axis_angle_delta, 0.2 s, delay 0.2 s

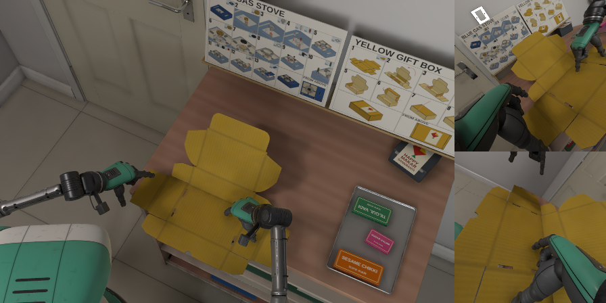R 497 -168 13, -9 3 -100, 33 94 0, 70, tips 15 -12 123, 15 103 124, 6 44 74, -10 40 66, -22 39 60. L 435 133 105, 16 -22 -96, -92 33 -23, 72, tips 15 12 123, 15 -105 124, 6 -44 75, -10 -40 66, -22 -39 59. Base. Camera -6 -404 1437, 44 23 -87, 45 -89 -2

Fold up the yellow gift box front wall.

right position: -0.1 -0.3 -1.2; rotation: -0.87 0.47 -0.12 2.3; gripper: 5.5; thumb: 0.0 0.3 0.1; index: -0.1 -1.1 0.2; middle: 0.0 0.0 0.0; ring: 0.0 0.0 0.0; little: 0.0 0.1 0.0
left position: -3.4 -4.4 -4.0; rotation: -0.16 -0.85 0.50 11.0; thumb: 0.0 0.0 0.0; index: 0.1 -0.1 0.0; middle: 0.0 0.1 -0.1; ring: 0.0 0.0 -0.1; little: 0.0 0.1 -0.1
base: 0.0 0.0 0.0
